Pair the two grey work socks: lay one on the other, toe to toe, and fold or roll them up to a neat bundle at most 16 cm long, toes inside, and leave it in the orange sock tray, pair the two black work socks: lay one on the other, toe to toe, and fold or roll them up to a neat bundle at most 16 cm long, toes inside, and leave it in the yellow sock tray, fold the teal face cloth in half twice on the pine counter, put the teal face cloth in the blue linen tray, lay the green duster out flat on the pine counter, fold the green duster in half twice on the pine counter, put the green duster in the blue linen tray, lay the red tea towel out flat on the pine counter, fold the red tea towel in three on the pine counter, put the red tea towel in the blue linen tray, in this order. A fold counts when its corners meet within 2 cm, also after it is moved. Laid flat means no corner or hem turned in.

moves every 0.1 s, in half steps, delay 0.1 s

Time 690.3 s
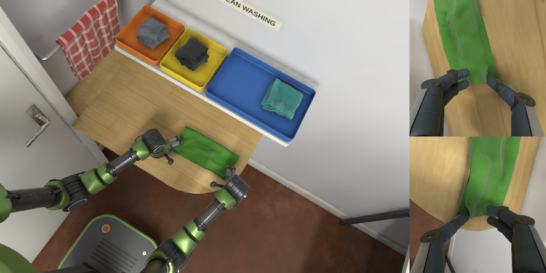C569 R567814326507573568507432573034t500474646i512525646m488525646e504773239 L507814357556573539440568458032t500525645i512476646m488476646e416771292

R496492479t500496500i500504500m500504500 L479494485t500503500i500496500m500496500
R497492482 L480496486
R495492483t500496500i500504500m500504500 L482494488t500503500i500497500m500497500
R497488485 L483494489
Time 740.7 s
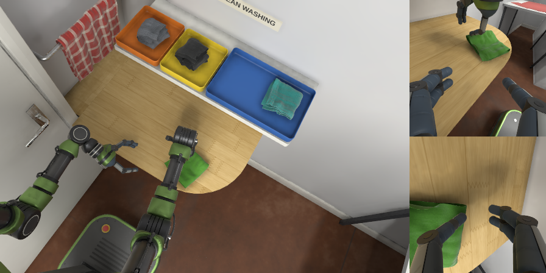C569 R523803360524581554533441574039t500471645i512528646m488528647e493745259 L464801338584553513515500401090t500554645i512447646m488447646e384757268

R492484460
R488490449
R482494436
R479496431
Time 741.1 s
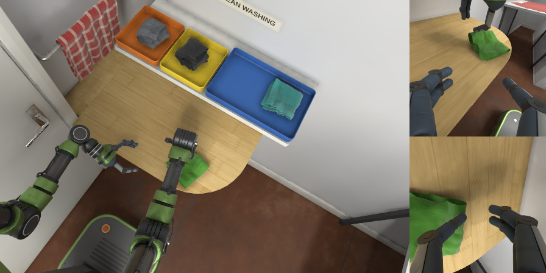C569 R522799355524581554533441574039t500471645i512528646m488528647e492747254 L464801338584553513515500401090t500554645i512447646m488447646e384757268

R477498430
R477500433
R479504437
R481510441
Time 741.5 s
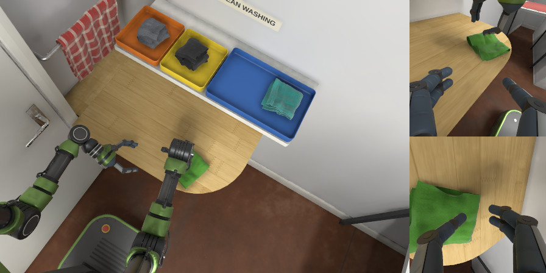C569 R519799344524581554533441574039t500471645i512528646m488528647e489752244 L464801338584553513515500401090t500554645i512447646m488447646e384757268

R484514446
R485518452
R487516461
R490514471
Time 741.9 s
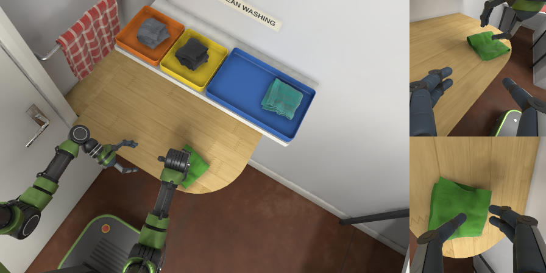C569 R516801336524581554533441574039t500471645i512528646m488528647e486754236 L464801338584553513515500401090t500554645i512447646m488447646e384757268

R494508482
hold
hold
hold
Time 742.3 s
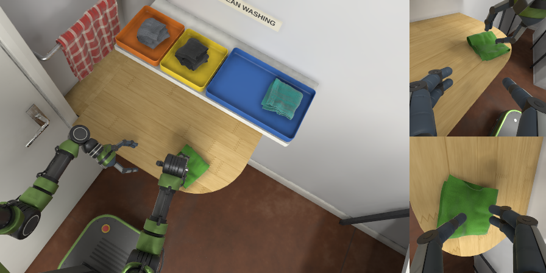C569 R515803332524581554533441574039t500471645i512528646m488528647e485755232 L464801338584553513515500401090t500554645i512447646m488447646e384757268

hold
R502516517500506500500
R501532534501512498500
R502544542501514498500
R499544536504514498500
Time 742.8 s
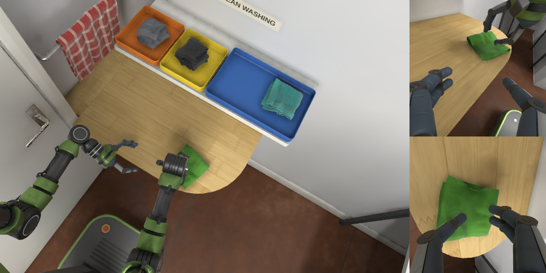C569 R515805334526581553535441573039t500471645i512528646m488528647e486755234 L464800338584553513515500401090t500554645i512447646m488447646e384757268

R499538520503510500500
R499530507
R500522497
R499518492
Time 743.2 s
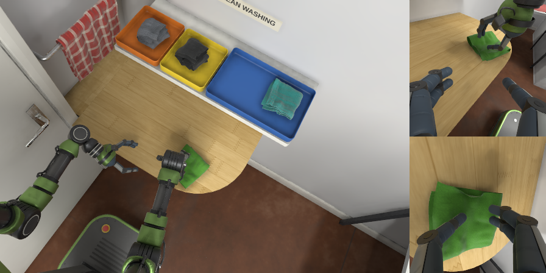C569 R515811339529580552539440570039t500471645i512528646m488528647e486754238 L464801338584553513515500401090t500554645i512447646m488447646e384757268

R500516490
R500514490
R501510493
hold
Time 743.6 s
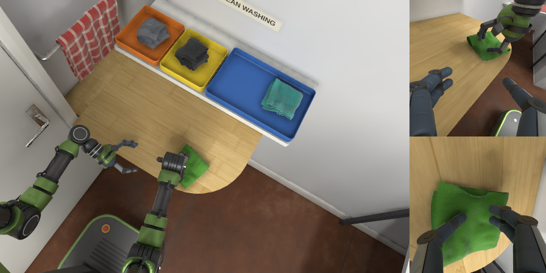C569 R516814338530580552539440570039t500471645i512528646m488528647e486754237 L464801338584553513515500401090t500554645i512447646m488447646e384757268

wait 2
R498502496t500497501
R497500495500498500500t500496501
R492500491500496500500
R489500488500494500500t500495501
